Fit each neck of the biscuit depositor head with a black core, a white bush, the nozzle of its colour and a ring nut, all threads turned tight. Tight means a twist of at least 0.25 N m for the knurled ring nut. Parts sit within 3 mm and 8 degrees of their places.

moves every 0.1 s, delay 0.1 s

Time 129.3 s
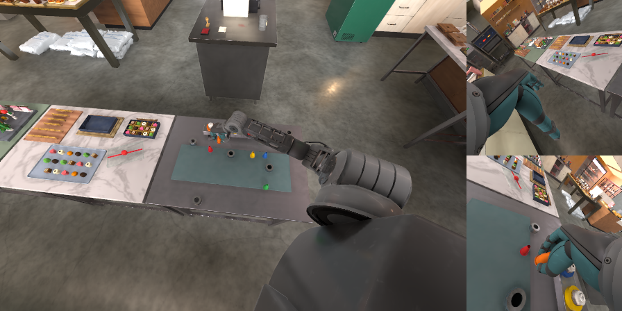C562 R477677374500600501415500552017t515529624i524561625m506562625r489544555e579633320 L378596220499600500587500451096t515512623i521394624m504394625r488393622e425599137 E440562

R479496548501502501500
R480497545
R483499538500501500500
R488502529
R493505518501501500500
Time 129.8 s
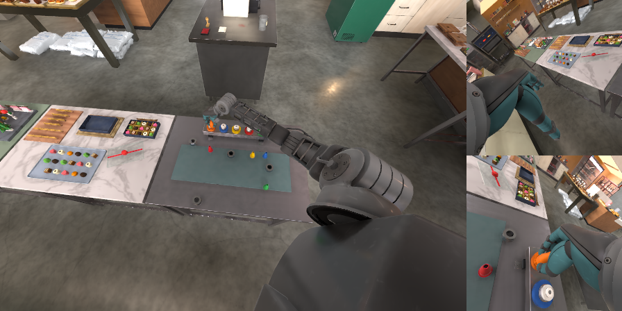C562 R466674399500600501416499554017t515529624i524561625m506562625r489544555e559628331 L378596220499600500587500451096t515512623i521394624m504394625r487393622e425599137 E440562

R496505510
R497503504
hold
hold
hold
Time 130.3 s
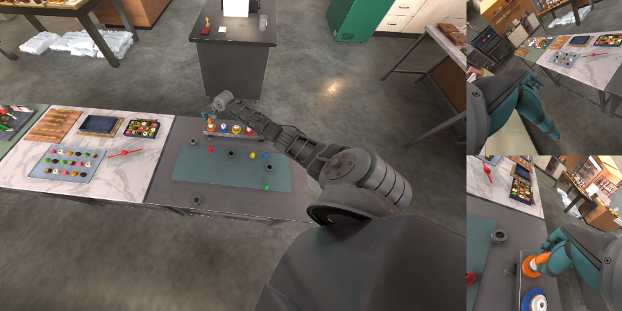C562 R464676404500600502417499555017t515529624i524561625m506562625r489544555e553626332 L378596220499600500587500451096t515512623i521394624m504394625r487393622e425599137 E440562

R501503500
R501505500
R501507500
R500507500
R500506500t499511497
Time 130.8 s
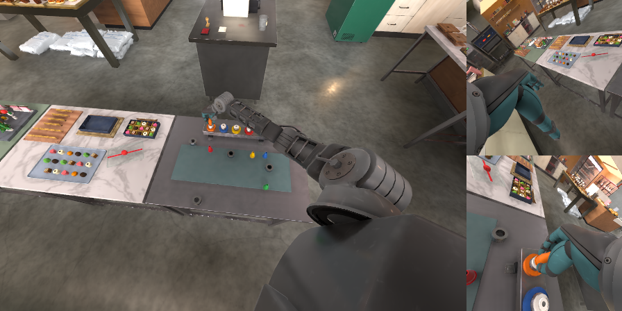C562 R464678404500600502417499555017t515529624i524561625m506562625r489544555e553627332 L378596220499600500587500451096t515512623i521394624m504394625r487393622e425599137 E440562

R500504500
hold
hold
hold
Rt500505499i499497499m500497499
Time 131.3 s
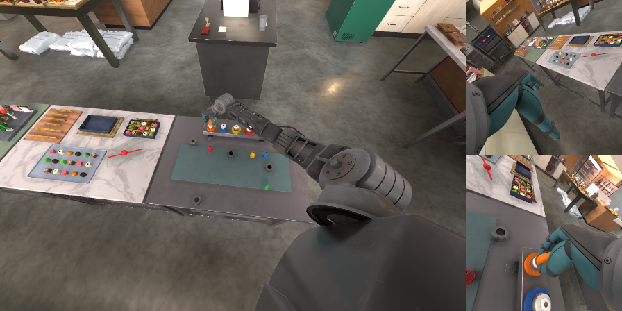C562 R464680404499600502417499555017t514529624i524561625m506562625r489544555e553627332 L378596220499600500587500451096t515512623i521394624m504394625r487393622e425599137 E440562

Rt501500500i500500501m500499500
Rt500498500i500502500m500502500
Rt500496500i500504500m500504500
Rt500491500i500512499m500512500r500499503
Rr501497506
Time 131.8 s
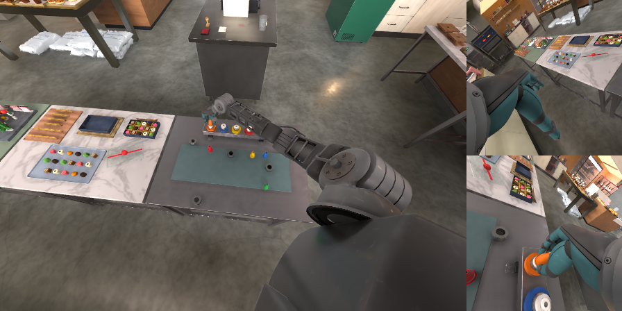C562 R464680404499600502417499555024t514526624i524564625m506565626r489544555e553627332 L378596220499600500587500451096t515512623i521394624m504394625r487393622e425599137 E440562

Rt501496500i500507500m500507500r501497506
Rr500498507
hold
Rr500500504
hold
